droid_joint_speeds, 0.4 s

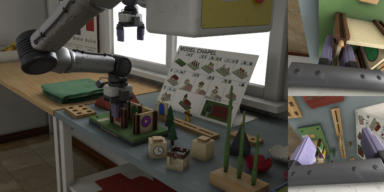R joints 68 26 -59 72 64 -102 38, 640 -200 309, 0 0 -100, 0 -100 0, 94. L joints 53 22 -94 100 53 -80 82, 386 36 72, -1 1 -100, -2 -100 -1, 17. Torso joints 463. Base. Camera -630 703 459, 77 -59 -26, -61 -79 1

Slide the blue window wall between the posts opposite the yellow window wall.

[0.00, 0.00, 0.00, 0.00, 0.00, 0.00, 0.00, 0.00, 0.11, -0.01, 0.10, 0.18, 0.11, -0.20, 0.09, 0.79, 0.000, 0.000, 0.000, 0.000]
